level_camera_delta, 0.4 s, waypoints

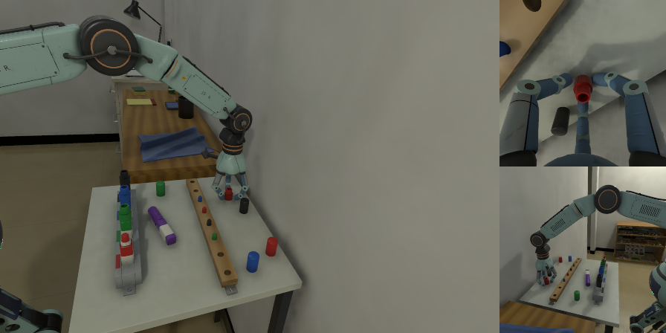R -11 500 769, 1 100 0, 78 -1 62, 36, tips 0 -25 146, 22 13 146, -23 14 146. Base. Camera 519, 5 46 89, 99 -11 0

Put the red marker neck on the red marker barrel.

R500500500500500500488t500505500i495497500m504497500 B500500500
